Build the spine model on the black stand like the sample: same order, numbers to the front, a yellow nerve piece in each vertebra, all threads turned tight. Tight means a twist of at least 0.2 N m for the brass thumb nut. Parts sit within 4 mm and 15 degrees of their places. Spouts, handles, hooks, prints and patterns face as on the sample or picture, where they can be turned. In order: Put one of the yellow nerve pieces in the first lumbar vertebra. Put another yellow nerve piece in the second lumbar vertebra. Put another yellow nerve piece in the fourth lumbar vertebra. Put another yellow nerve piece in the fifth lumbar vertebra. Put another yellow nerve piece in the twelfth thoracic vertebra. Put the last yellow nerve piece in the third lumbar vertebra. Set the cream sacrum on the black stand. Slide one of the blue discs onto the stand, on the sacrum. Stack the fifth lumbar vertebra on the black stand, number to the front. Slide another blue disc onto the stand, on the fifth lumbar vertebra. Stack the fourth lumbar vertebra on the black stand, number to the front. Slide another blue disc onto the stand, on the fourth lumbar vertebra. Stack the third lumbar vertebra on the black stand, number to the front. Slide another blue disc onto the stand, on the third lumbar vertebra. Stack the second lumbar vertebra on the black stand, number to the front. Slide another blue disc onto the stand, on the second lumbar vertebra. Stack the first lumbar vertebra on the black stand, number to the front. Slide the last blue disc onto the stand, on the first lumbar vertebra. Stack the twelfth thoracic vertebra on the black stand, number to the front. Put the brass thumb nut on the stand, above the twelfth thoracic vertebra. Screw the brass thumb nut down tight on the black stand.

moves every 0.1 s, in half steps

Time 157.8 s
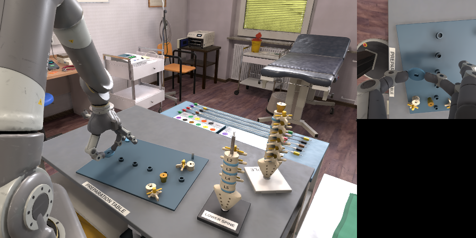C526 R440628447501600503558496582035t500470658i530607670m500528660r470612667e438492376

R574398503498532499500t500512495i500492505m500483493r500494504
R584406501498534499500i500492504m500482492r500494504
R596414500498536499500i500493504r500494504
R600422495500538500500
R602432492500538500500i500495502r500498501
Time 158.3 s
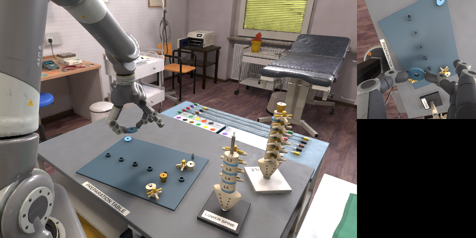C526 R465604447502600503581496558035t500470658i530598675m500528660r470604673e441486363

R605436486498540499500
R605442480498540499500
R606444474498540499500r500498501
R606448465498542499500
R605454458500542500500
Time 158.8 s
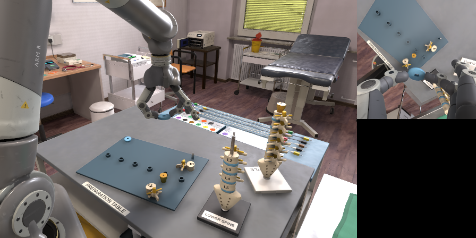C526 R494589440503600501597497522035t500470658i530594676m500528660r470602674e446485359

R604460451500538500500
R602462441498538499500
R599466433498538499500
R593470427500536500500
R593474419500532500500
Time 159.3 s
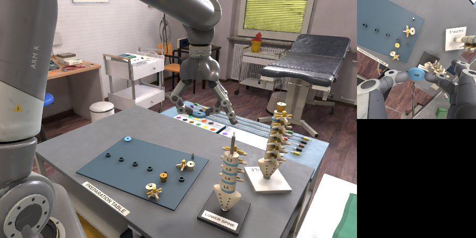C526 R521579422503600500599497487035t500470658i530594676m500528660r470601674e451484355

R589478412498530499500
R582486413498526499500
R570494421498520499500
R549506441498512499500
R531512464499506497500
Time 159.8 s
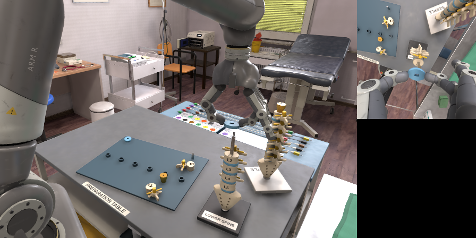C526 R540578402503600499595497468035t500470658i530594676m500528660r470601674e456484352

R512510484
R503502495500500500500
R500500500
hold
hold
